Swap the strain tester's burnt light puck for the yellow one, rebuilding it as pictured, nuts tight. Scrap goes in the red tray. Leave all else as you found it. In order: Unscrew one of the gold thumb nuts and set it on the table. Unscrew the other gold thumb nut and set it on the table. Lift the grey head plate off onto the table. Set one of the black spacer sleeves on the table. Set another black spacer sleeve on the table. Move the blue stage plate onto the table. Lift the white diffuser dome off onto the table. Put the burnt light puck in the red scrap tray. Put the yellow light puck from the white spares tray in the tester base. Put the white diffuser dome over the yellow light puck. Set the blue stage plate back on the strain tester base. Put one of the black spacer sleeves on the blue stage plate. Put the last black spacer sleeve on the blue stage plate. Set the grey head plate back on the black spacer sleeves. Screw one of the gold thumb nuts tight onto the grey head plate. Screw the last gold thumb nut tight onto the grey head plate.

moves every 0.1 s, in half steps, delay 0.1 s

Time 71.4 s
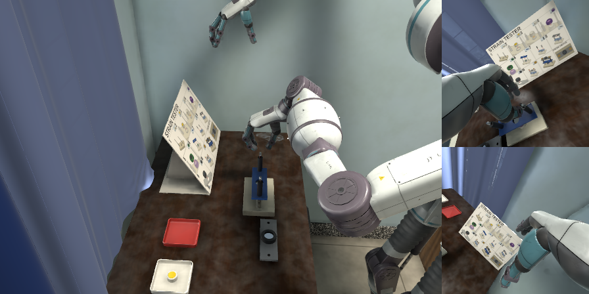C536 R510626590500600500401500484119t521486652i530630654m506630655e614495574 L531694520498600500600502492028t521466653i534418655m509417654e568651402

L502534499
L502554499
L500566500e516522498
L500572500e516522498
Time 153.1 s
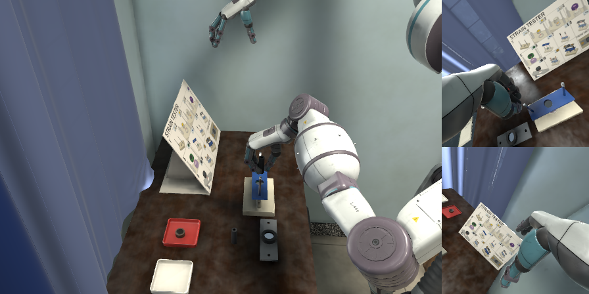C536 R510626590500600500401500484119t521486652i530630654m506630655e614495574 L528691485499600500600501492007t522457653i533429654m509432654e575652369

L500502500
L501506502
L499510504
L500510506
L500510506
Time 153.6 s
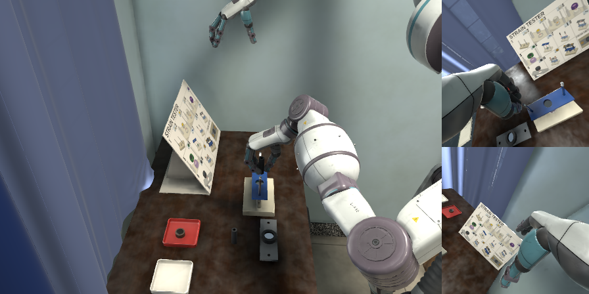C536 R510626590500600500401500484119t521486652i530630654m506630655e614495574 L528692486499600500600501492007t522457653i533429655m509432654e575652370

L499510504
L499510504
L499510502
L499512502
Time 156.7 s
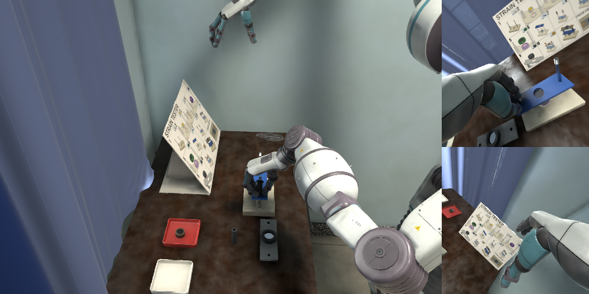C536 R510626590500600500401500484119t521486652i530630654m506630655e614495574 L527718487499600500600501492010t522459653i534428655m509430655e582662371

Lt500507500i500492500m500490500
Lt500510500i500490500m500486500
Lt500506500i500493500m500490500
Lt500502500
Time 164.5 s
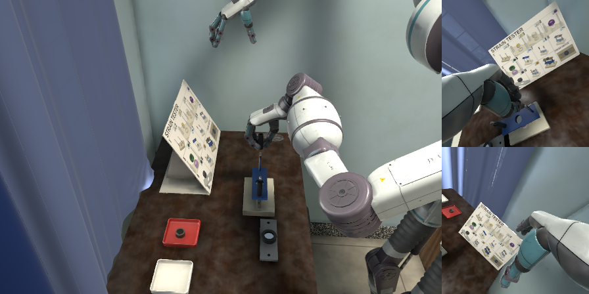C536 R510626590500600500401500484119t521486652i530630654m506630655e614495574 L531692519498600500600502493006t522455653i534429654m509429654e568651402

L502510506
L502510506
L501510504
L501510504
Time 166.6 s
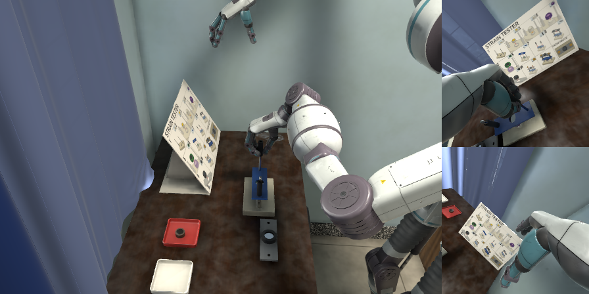C536 R510626590500600500401500484119t521486652i530630654m506630655e614495574 L531701520498600500600502493006t522455653i534429654m508429654e570654403

L500530500
L500540500
L500542500
L500544500
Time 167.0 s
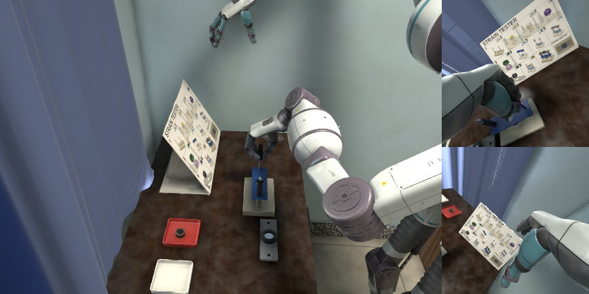C536 R510626590500600500401500484119t521486652i530630654m506630655e614495574 L531706520498600499600502493006t522455653i534429654m508429653e572656403

L500544500e508512498
L499540498
L500532500t501491498i499505499m500505499
L500520500t500497499i500502499m500502499
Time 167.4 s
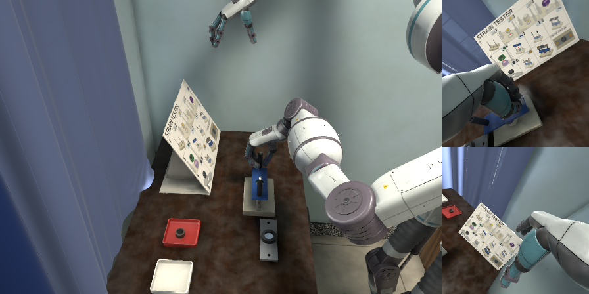C536 R510626590500600500401500484119t521486652i530630654m506630655e614495574 L531715520498600499600502492006t522455653i534429654m508429653e574659403

L500508500t500501500i500499500m500500499
Lm500499500
Li500499500m500499500
Lt500500499i500499500m500499500
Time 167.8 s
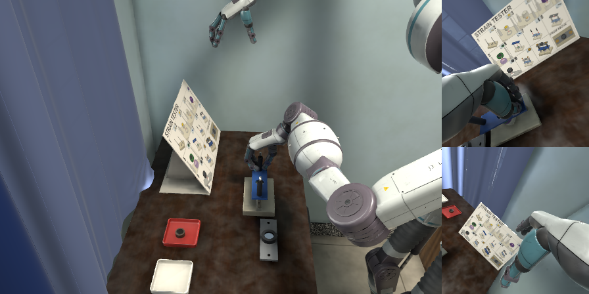C536 R510626590500600500401500484119t521486652i530630654m506630655e614495574 L531718520498600500600502493009t521457653i534428654m509428654e575661403

Lt500503500i500497500m500497500
Lt500508500i500492500m500492500
Lt500510500i500490500m500489500
Lt500507500m500492500
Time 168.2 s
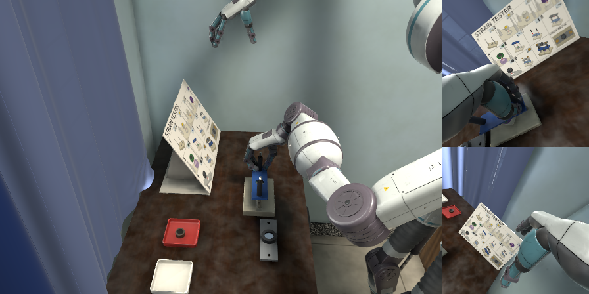C536 R510626590500600500401500484119t521486652i530630654m506630655e614495574 L531718520498600500600502493016t521460653i534424654m509424654e575661403

Li500497500
L500496500m500500501
L500480500
L500458500
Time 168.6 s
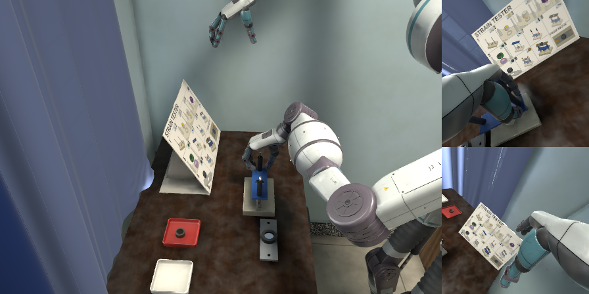C536 R510626590500600500401500484119t521486652i530630654m506630655e614495574 L531718520498600500600502493030t521467653i534417654m509417654e575661403

L500436500e481474499
L500420500e477466498
L499412498e477464500
L501418487t500503501i500497501m500497500e481470490
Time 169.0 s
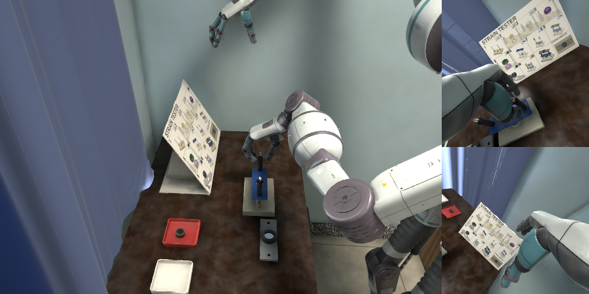C536 R510626590500600500401500484119t521486652i530630654m506630655e614495574 L531705520498600500600502493030t521467653i534417654m509417655e572656403

L501440456t500506501i500493501m500493500e486480460
L499468424t500509500i500490500m500490500e496490427
L499490401t500511500i500489500m500489500e506496403
L499500391t500512500i500489500m500489500e516498393
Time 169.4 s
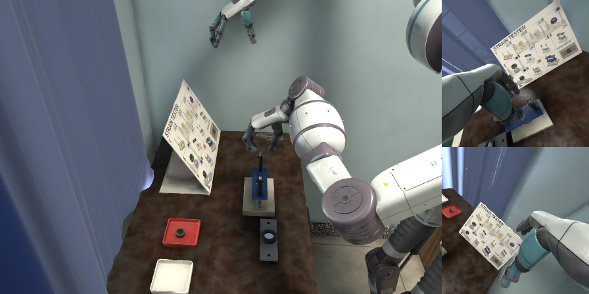C536 R510627591500600500401500484119t521486652i530630654m506630655e614496574 L531692512498600500600502493041t521473654i534411655m509411655e569651394

L500508388t500510500i500490500m500490500e523500391
L501512392499502498500e528498392
L500520397e533498394
L501534399e539500401
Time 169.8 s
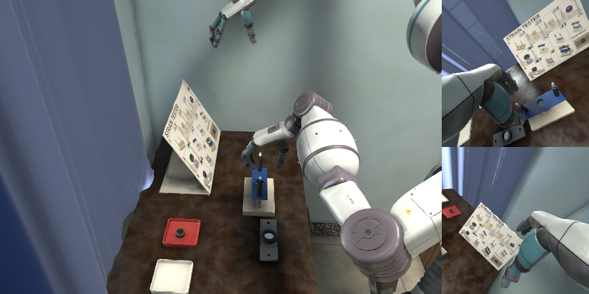C536 R510626590500600500401500484119t521486652i530630654m506630655e614495574 L531693488498600500600502492066t521485653i534398655m509398655e574651371

L501552407e545506410
L501566415e550510421
L501580425e551516433
L500582436e548516444
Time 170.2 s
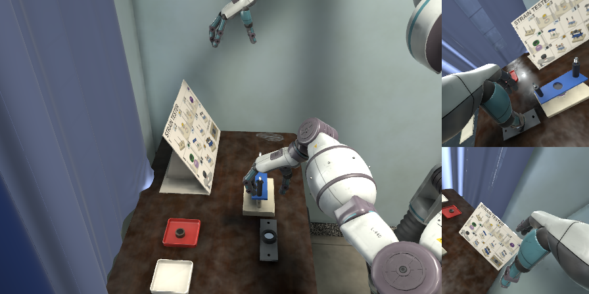C536 R510626590500600500401500484119t521486652i530630654m506630655e614495574 L532703467498600500600502491068t521486653i534398655m509398655e584652351

L500578444e544514456
L498564453e536510464
L501548465e526508475
L500532477
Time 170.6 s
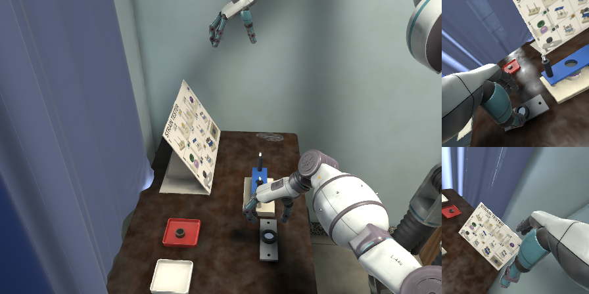C536 R510626590500600500401500484119t521486652i530630654m506630655e614495574 L532719455499600500600501491068t521486653i534398655m509398655e593655342

L499512490
hold
hold
hold
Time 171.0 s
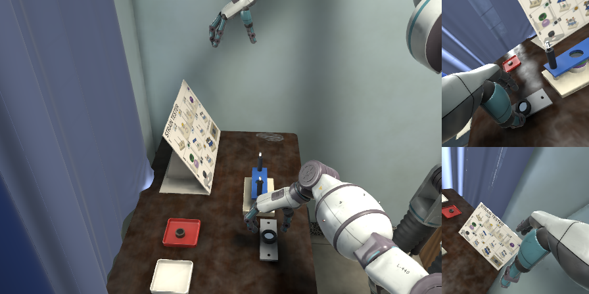C536 R510626590500600500401500484119t521486652i530630654m506630655e614495574 L532723452498600500600502492068t521486653i534398655m509398655e596656339

hold
L501514502
L503530503
L502546501
L500552500t500496500i500502500m500502500e510518508
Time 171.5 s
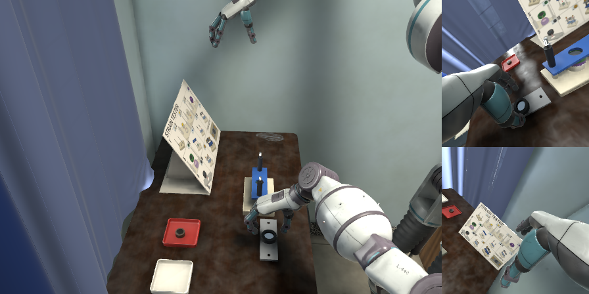C536 R510626590500600500401500484119t521486652i530630654m506630655e614495574 L533727452499600500600501492068t521486653i534398655m509398655e596657340

L501546502t500493500i500505500m500505500e508514506
L500534500e507510504
L500518500t500496500i500505500m500505500e505506503
Lt500497500i500505500m500505500e502502499
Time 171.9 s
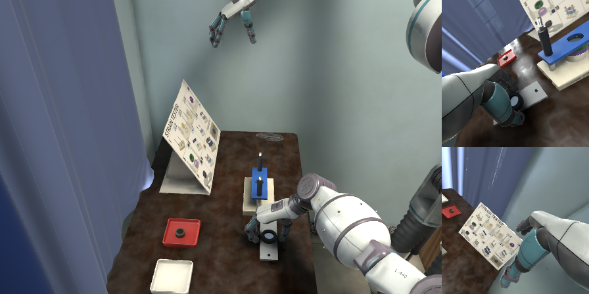C536 R510626590500600500401500484119t521486652i530630654m506630655e614495574 L533736452499600500600501491058t521480653i534402655m509401655e598661342

Lt500497500i500505500m500505500
Lt500497500i500505500m500505500
Lt500500499i500501500m500501500
Lt501493499i499503499m500503499
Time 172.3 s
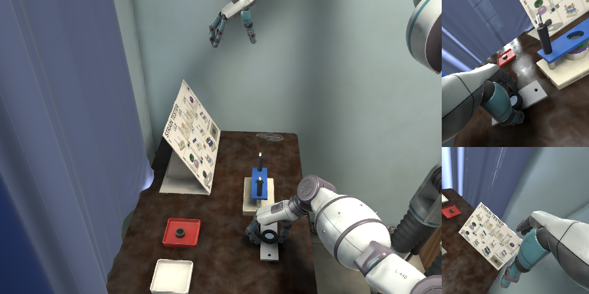C536 R510626590500600500401500484119t521486652i530630654m506630655e614495574 L533737452498600500600501492052t521479654i534407655m509407655e598661342

Lt501487498i499505499m500505498
Lt501483498i499507499m500507498
hold
Lt501483497i500509499m500508498
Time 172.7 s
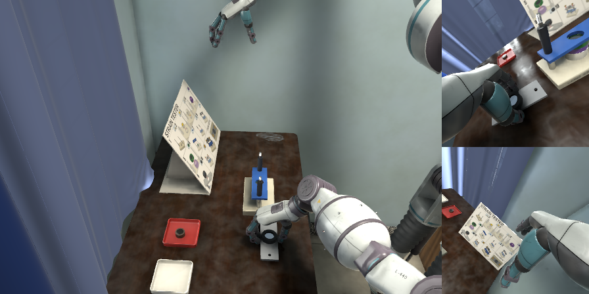C536 R510626590500600500401500484119t521486652i530630654m506630655e614495574 L533737452498600500600502492049t522476653i533407655m509407654e598661342

L500496500
L500482500
L500464500
L499442502e485478491
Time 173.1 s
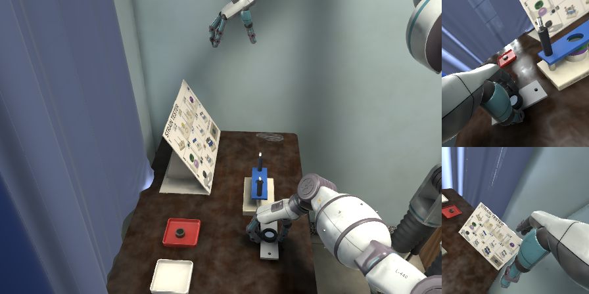C536 R510626590500600500401500484119t521486652i530630654m506630655e614495574 L533734452498600500600502492049t522476653i534407655m509407654e598661342

L500424506e480472493
L497410513e473468499
L497400519e467466507
L497396528e460466514
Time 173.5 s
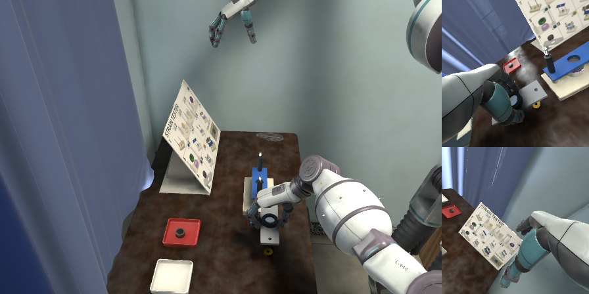C536 R510626590500600500401500484119t521486652i530630654m506630655e614495574 L532717454498600500600502492049t522476653i534407655m509407654e594655340

L497400536e455468526
L492416556e448478548
L487436578e445488574
L484462597500498500500e445498593
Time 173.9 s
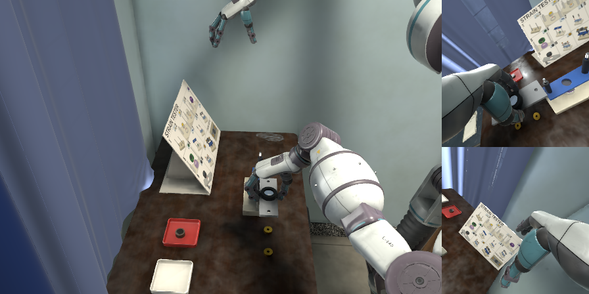C536 R510626590500600500401500484119t521486652i530630654m506630655e614495574 L531698464498600500600502492049t521476653i534407655m509407654e585649346

L482482606e452504603
L483496610500500500500e459508606
L484498605e467506604
L486500597e475504595
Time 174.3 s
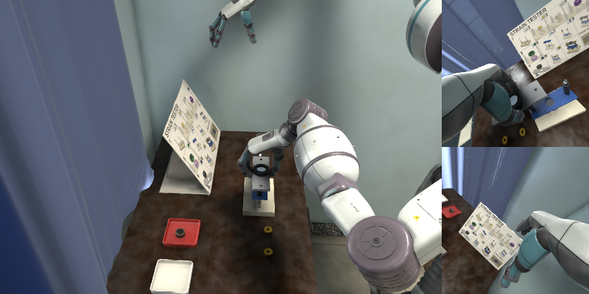C536 R510626590500600500401500484119t521486652i530630654m506630655e614495574 L527694487499600500600501492049t521476653i534407655m509407654e574649367

L487498584e480502584
L491500562e487502561
L494500541e494502539
L496498517
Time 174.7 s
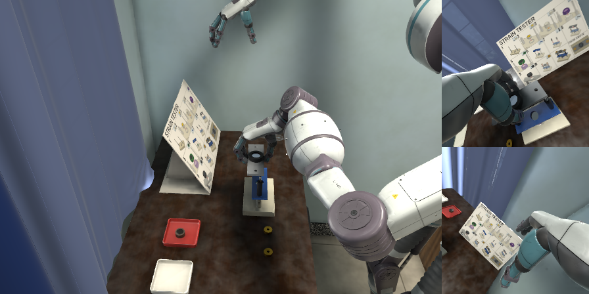C536 R510626591500600500401500484119t521486652i530630654m506630655e614495574 L524694503499600500600501492049t521476653i534407655m509407654e569650385

L499498504
hold
hold
hold
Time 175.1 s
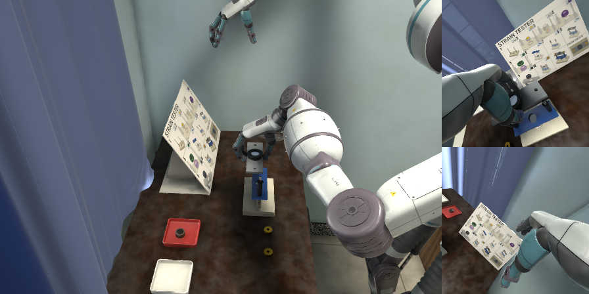C536 R510626590500600500401500484119t521486652i530630654m506630655e614495574 L524694504498600500600502492049t521476653i534407655m509407654e569650388

hold
hold
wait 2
L504502499
L508506498
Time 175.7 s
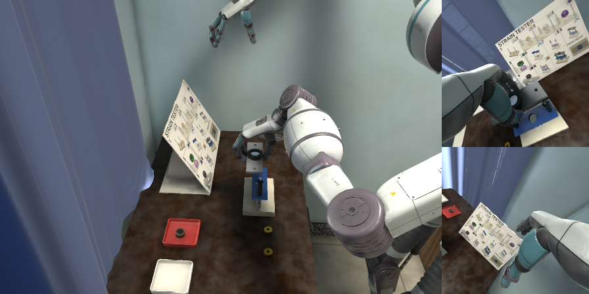C536 R510626590500600500401500484119t521486652i530630654m506630655e614495574 L524694504498600500600502492049t521476653i534407655m509407654e569650388

L510508499
L508506500
L508506500
L508506498
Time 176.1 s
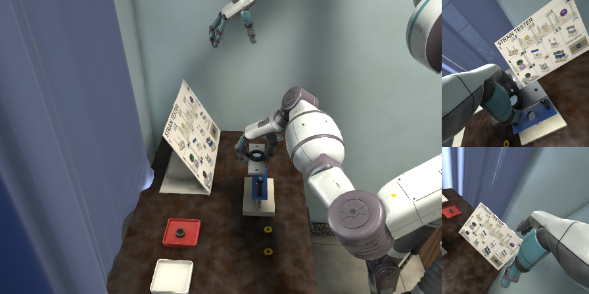C536 R510626590500600500401500484119t521486652i530630654m506630655e614495574 L526696504498600500600502492049t521476653i534407655m509407654e570651387

L510506497
L508506498
L508508500
L508508500500502500500
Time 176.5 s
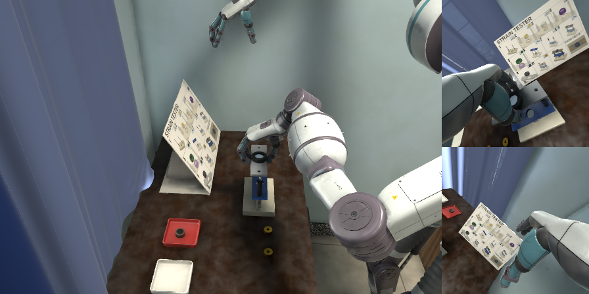C536 R510626590500600500401500484119t521486652i530630654m506630655e614495574 L527697504498600500600502492049t521476653i534407655m509407654e571652387

L506508500
L504508499
L502510499
L500510500
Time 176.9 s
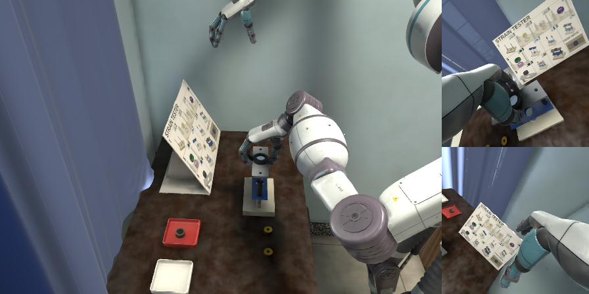C536 R510626590500600500401500484119t521486652i530630654m506630655e614495574 L529699504498600500600502491049t521476653i534407655m509407654e572653386

L500510500
L500510500
L500510500e500498500
L500510500e500498500
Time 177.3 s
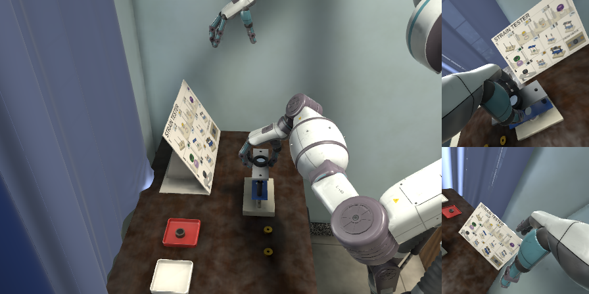C536 R510626590500600500401500484119t521486652i530630654m506630655e614495574 L529701504498600500600502491049t521476653i534407655m509407654e572655386

L498510501e500502500
L500512500e502506499
hold
hold
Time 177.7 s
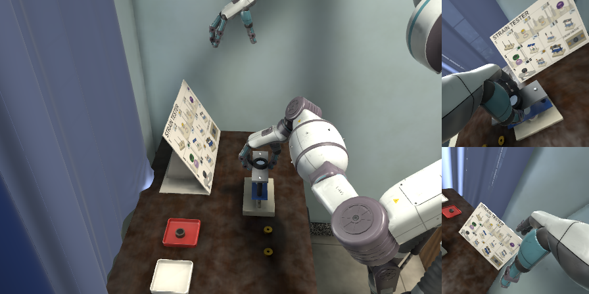C536 R510626590500600500401500484119t521486652i530630654m506630655e614496574 L529704504498600500600502491049t521476653i534407655m509407654e572655386

hold
hold
hold
L500508500
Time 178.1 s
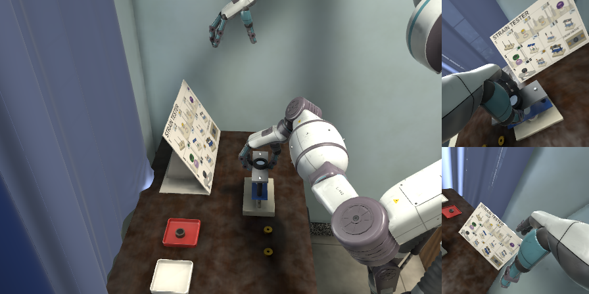C536 R510626590500600500401500484119t521486652i530630654m506630655e614495574 L529704504498600501600502491049t522476653i534407655m509407654e572655386

L500514500t501488498i499507499m500506499
L502512499t500496500i500502500m500502500
L500504500t500501500i500499500m500499500
L500504500
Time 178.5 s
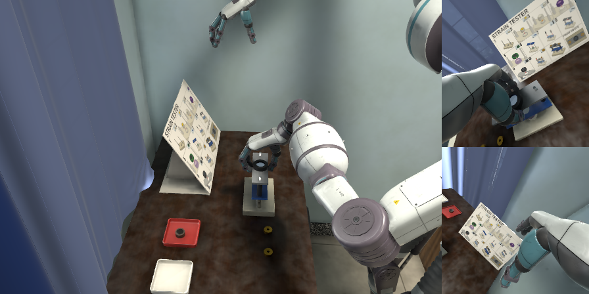C536 R510626590500600500401500484119t521486652i530630654m506630655e614495574 L529706504498600500600502491050t521477653i534407655m509407655e573656386

Li500499500m500499500
Lt500501500i500499500m500499500
L500498500i500498500m500498500
L500486500t500505500i500495500m500495500
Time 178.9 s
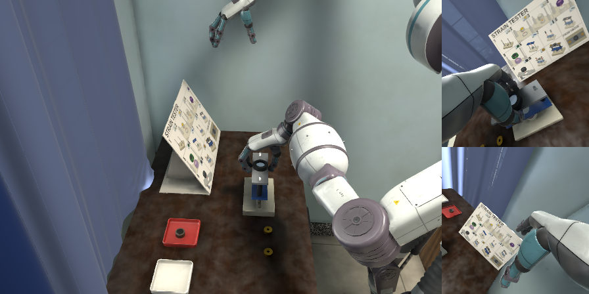C536 R510626590500600500401500484119t521486652i530630654m506630655e614495574 L529706504498600500600502491053t521479653i534405655m509405655e573656386

L500472500t500508500i500492500m500492500
L500456500t500510500i500491500m500491500e488480501
L500450500e484476502
L500456500e486480502
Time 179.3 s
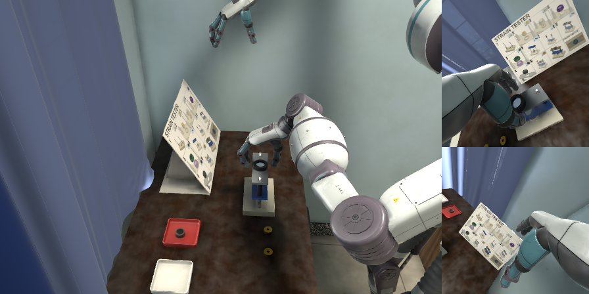C536 R510626590500600500401500484119t521486652i530630654m506630655e614495574 L529699504498600501600502491071t521487653i534396655m509396655e572654386

L502472499i499499500
L498484501
L498494501
hold
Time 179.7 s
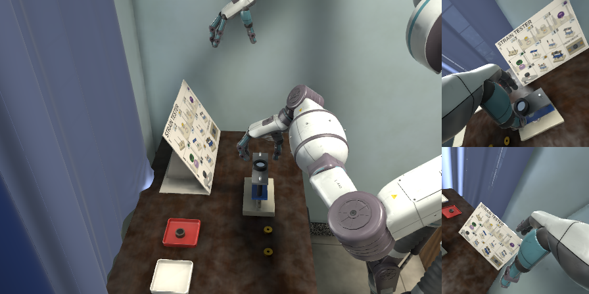C536 R510626590500600500401500484119t521486652i530630654m506630655e614495574 L529694504498600501600502491075t521490653i533395655m509394655e570651386

hold
Li500499500m500501500
Lt500505501i497493501m499515495
Lt500514501i493484501m498536477
Lt500520499i493480498m498544456
Lt500518498i492485497m500534451
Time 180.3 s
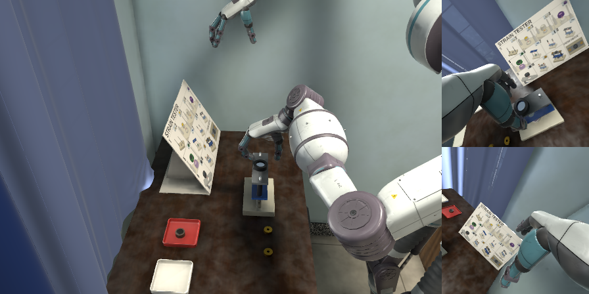C536 R510626590500600500401500484119t521486652i530630654m506630655e614495574 L529694504498600501600502491078t521499654i529381656m508422640e570651386

Li494493497m501516466
Lm501505485
Lm501501493
Lm500500495
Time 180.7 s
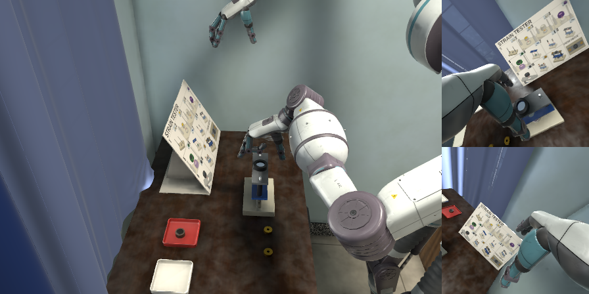C536 R510626590500600500401500484119t521486652i530630654m506630655e614495574 L529694504498600501600502491083t521513652i522374654m508446598e570651386

hold
hold
L502500485t500493501i500503501
L502500468t500489501i500507501
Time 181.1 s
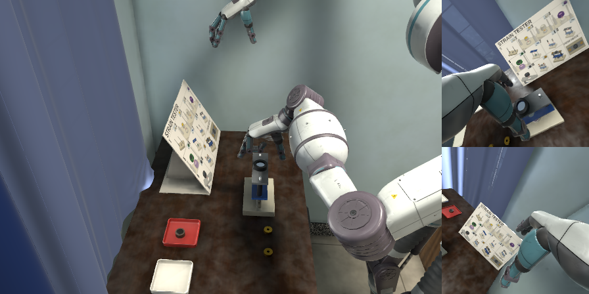C536 R510626590500600500401500484119t521486652i530630654m506630655e614495574 L529694504498600501600502491083t521513652i522374654m508446593e570651386

L505500447t500487501i500510501
L507500430t500488500i500510500e514494432
L507502414t500489500i500510499e520492416
L507508407t500489500i500510500e526494411
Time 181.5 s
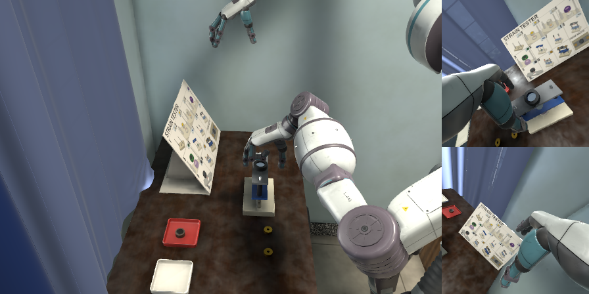C536 R510626590500600500401500484119t521486652i530630654m506630655e614496574 L530694491498600501600502491061t521497653i522386655m508446593e572651376

L508528411t500489500i500510500e536502414
L506546418t500489500i500510500e540508424
L504564435t500490500i500511500e540514440
L506582451t500490500i500511500e540522457
